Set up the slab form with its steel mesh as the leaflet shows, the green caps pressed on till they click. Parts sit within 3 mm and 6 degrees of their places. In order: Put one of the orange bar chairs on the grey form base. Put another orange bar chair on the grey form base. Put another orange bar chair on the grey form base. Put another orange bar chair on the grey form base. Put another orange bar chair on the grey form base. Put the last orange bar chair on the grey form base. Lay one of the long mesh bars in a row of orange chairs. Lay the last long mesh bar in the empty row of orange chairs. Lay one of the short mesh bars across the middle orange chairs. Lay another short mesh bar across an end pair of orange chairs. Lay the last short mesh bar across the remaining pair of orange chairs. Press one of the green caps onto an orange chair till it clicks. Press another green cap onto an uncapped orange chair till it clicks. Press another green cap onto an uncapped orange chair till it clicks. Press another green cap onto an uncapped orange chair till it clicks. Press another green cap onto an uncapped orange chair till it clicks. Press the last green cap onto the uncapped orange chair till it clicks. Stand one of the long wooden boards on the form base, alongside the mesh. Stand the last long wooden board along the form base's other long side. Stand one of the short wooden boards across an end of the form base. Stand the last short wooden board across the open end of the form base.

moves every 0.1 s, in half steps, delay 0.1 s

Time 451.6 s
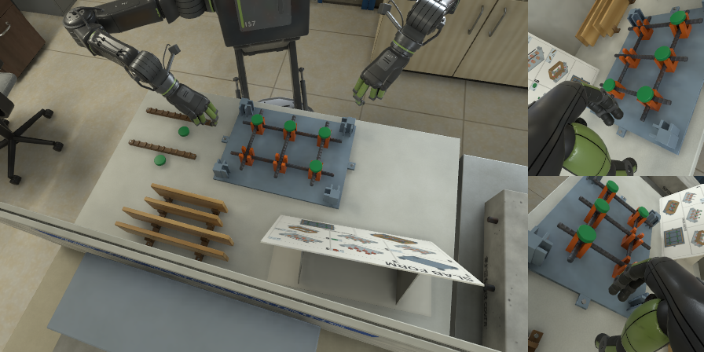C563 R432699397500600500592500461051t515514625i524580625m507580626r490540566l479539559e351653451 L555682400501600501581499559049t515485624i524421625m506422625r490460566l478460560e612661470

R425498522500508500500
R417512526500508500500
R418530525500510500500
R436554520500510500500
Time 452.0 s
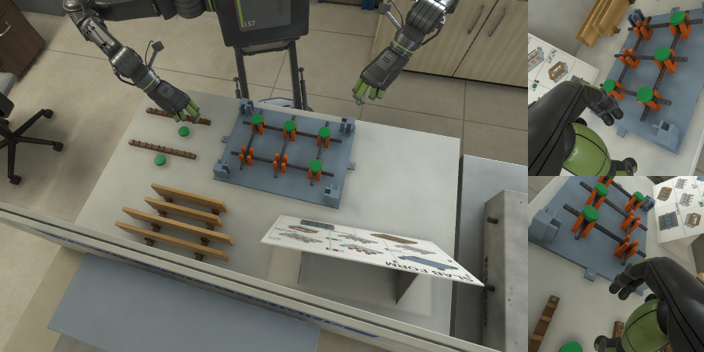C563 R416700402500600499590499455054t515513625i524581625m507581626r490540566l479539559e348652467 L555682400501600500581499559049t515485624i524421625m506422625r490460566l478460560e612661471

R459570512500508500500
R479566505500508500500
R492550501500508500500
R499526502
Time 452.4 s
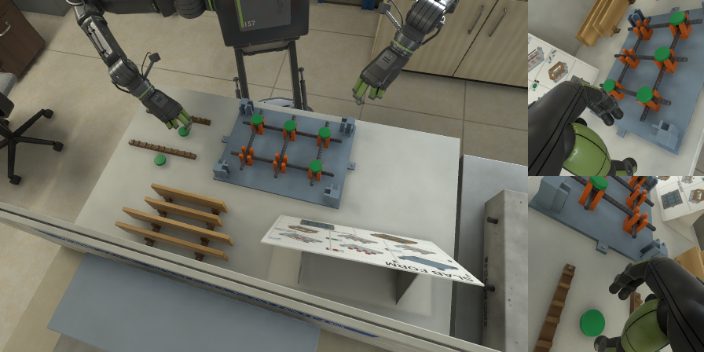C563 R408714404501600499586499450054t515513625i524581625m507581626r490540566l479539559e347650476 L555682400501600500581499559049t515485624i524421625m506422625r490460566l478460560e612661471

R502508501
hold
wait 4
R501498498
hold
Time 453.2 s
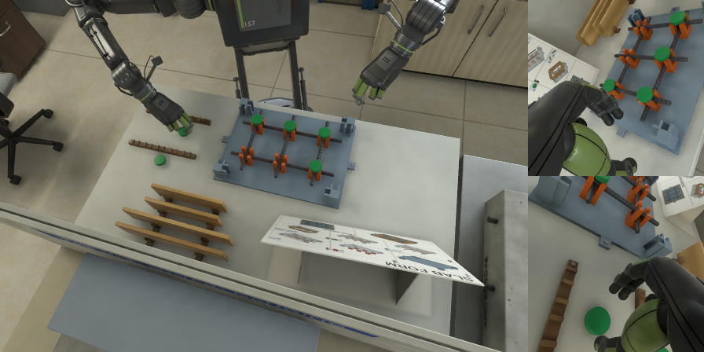C563 R408716405500600499586499449054t515513625i524581625m507581626r490540566l479539559e347650476 L555682400501600500581499559049t515485624i524421625m506422625r490460566l478460560e612661471

hold
hold
R500512500
R499526502500500503500t500501500m500499500
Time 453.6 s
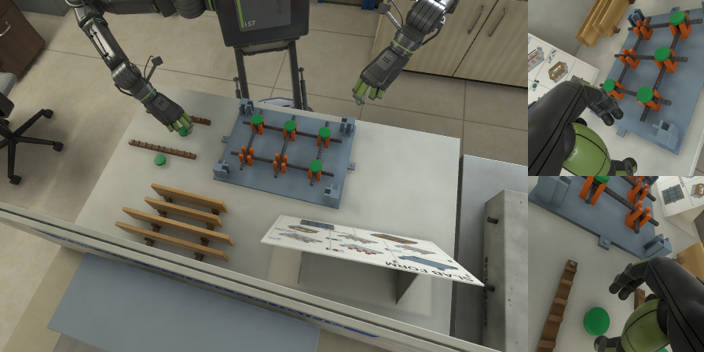C563 R408716404500600499586499449054t515513625i524581625m507581626r490540566l479539559e347650476 L555682400501600500581499559049t515485624i524421625m506422625r490460566l478460560e612661471

R499534502t501506499i500497500m499497499r500500499
R500532500t500505500i500495500m500495500r499500500
R500524500t500505500i500495500m500495500r500500501
R500514500t500503500i500495500m500495500r500500501
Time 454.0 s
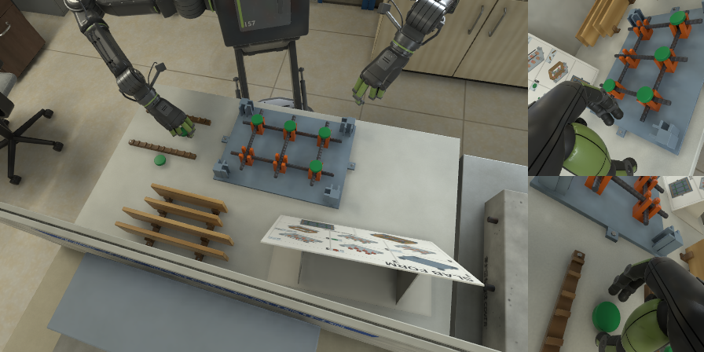C563 R408723404499600500586501449045t515517624i524578625m506578625r490540566l478539559e347650474 L555682400501600500581499559049t515485624i524421625m506422625r490460566l478460560e612661471

Rt500504500i500495500m500495500
R500502500i500495500m500495500
Rt500503500i500495500m500495500
Rt500504500i500495500m500495500
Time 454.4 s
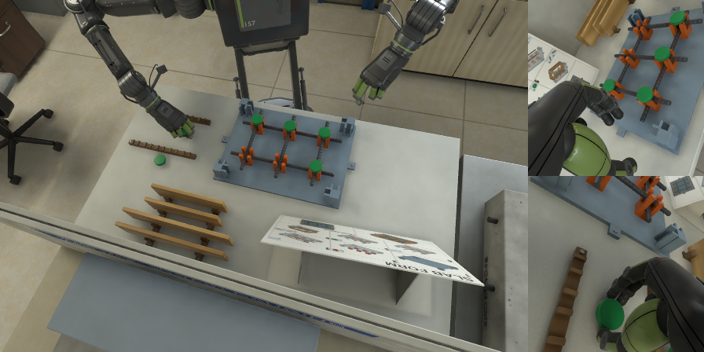C563 R408725404499600500586500449036t515521624i524572625m506571625r490540566l479539559e347651473 L555682400501600500581499559049t515485624i524421625m506422625r490460566l478460560e612661471

Rt500499500i500500501m500495500
Rt500503500i500499500m500499500r500500499
R502494501t501510498i499496499m500497498r500500498l500500499
R502480501t501514497i499494498m500496498r500500497l501500497
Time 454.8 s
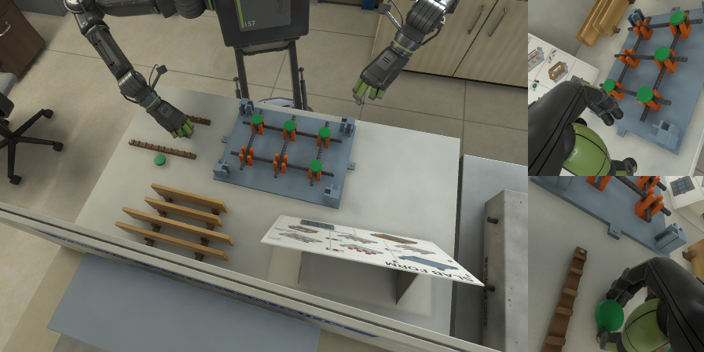C563 R408725404499600500586501449034t515521625i524570626m506569626r490540566l479539559e347651473 L555682400501600500581499559049t515485624i524421625m506422625r490460566l478460560e612661471

R507462497500498500500t501510498i499495499r500500497
R525444489500494500500t500511498i500494499r500500497l501501497
R550434479500492500500m500495499r500500497
R572440468500492500500m500494498r500500497l500500498
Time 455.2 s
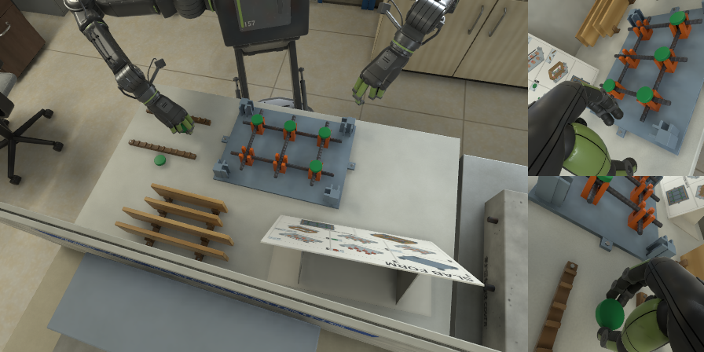C563 R412716403499600499587500451032t515523624i524570626m507569625r490540562l479540556e347650472 L555682400501600500581499559049t515485624i524421625m506422625r490460566l478460560e612661470

R585450461500494500500t501512497r500500497l500500498
R593462456502494501500i499494498l500500498
R598470457500492500500r500501497l500501498e535510384
R601476457500492500500t501513497l500501498e543500386
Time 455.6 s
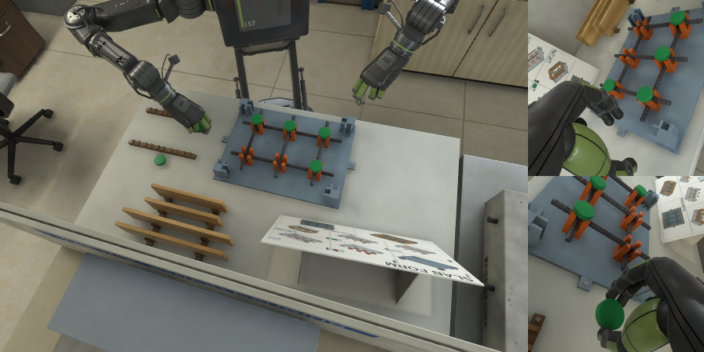C563 R430706394499600500590501456031t515523624i524569625m507569625r490540559l479540553e350654454 L555682400501600500581499559049t515485624i524421625m506422625r490460566l478460560e612661470

R601480457498492499500t501514497i499493499m499493498l500501498
R601486457500492500500r500501499
R601488457498492499500t501515497
R601490457498492499500i499492498r499501499
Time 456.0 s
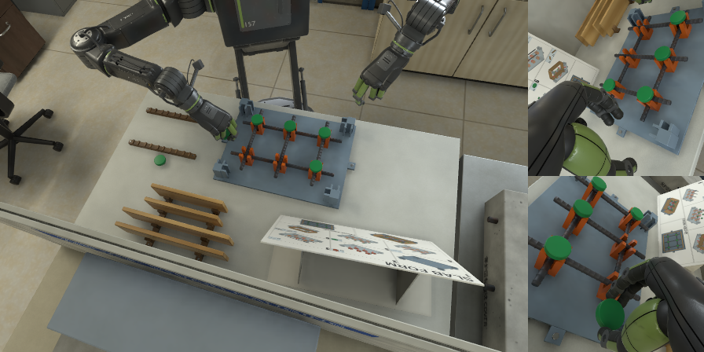C563 R452703384499600501592501461031t515523624i524569625m506569625r490541557l478541551e362655430 L555682400501600500581499559049t515485624i524421625m506422625r490460566l478460560e612661470

R601494457498494499500t501516497r499501499
R599496458498494499500
R599500458498492499500t501516496r500502499e593498434
R597506459498492499500
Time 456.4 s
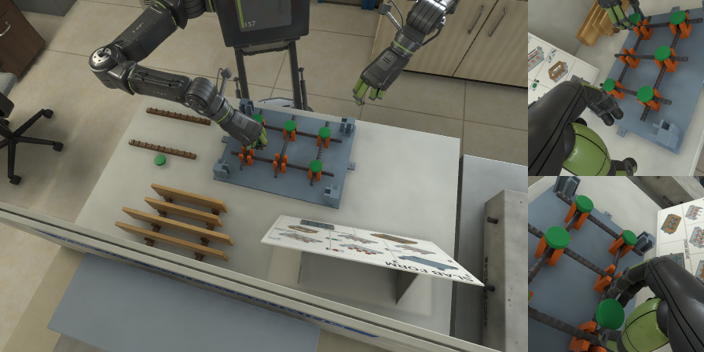C563 R474702375499600500594501466031t515523624i524569625m506569625r490542556l478541551e379656412 L555682400501600500581499559049t515485624i524421625m506422625r490460566l478460560e612661471

R587510462498492499500
R563518474498494499500
R536522484498494499500
R515516493
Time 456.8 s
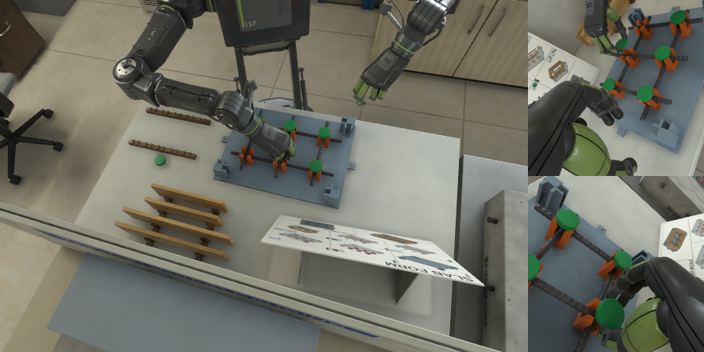C563 R491705367499600500596501471031t515523624i524569625m506569625r490543556l478541551e397657402 L555682400500600501581499559049t515485624i524421625m506422625r490460566l478460560e612660471

hold
hold
hold
hold
hold
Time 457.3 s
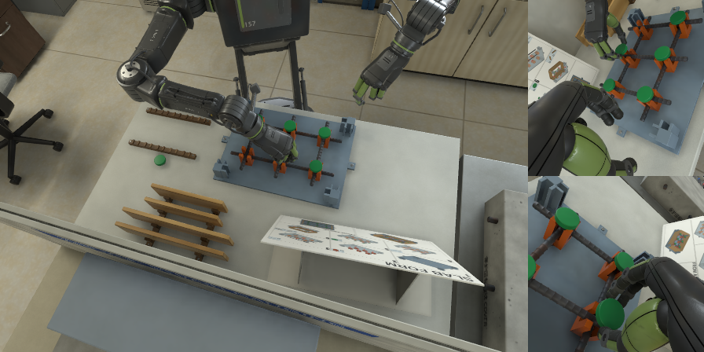C563 R492707367500600500596500472031t515523624i524569625m506569625r490543556l478541551e400658401 L555682400501600500581499559049t515485624i524421625m506422625r490460566l478460560e612660471

R496498502
R495498504
hold
hold
hold
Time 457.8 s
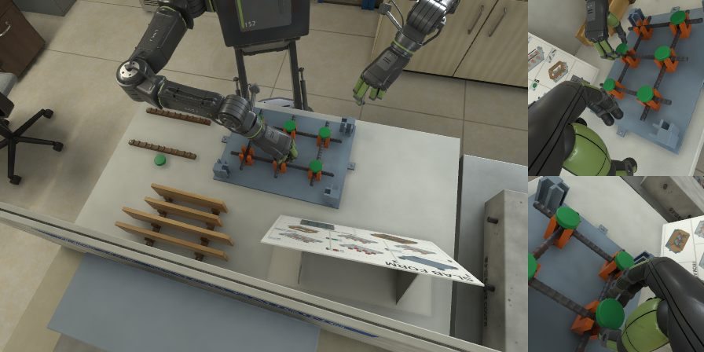C563 R492707367500600500596500472031t515523624i524569625m506569625r490543556l478541551e399658402 L555682400500600500581499559049t515485624i524421625m506422625r490460566l478460560e612660471

R496500502
R494504501
R494508501
R496510502
R496514502
